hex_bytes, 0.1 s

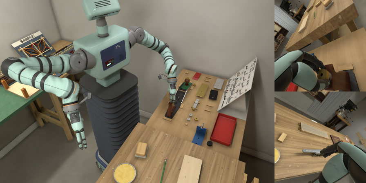R -250 661 532, 0 100 0, 28 0 -96, 81, tips 13 -10 103, 18 89 104, 3 90 105. L 190 941 1053, 0 100 2, -12 -2 99, 19, tips 12 -25 104, 20 -56 105, 5 -56 104. Base. Camera 1081, -3 63 77, 100 5 0

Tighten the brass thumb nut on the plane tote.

7FB8058038008008000008008008008008008008008008007FF7FB7F57F27EAA8EF35800800800800800800800800800800800800
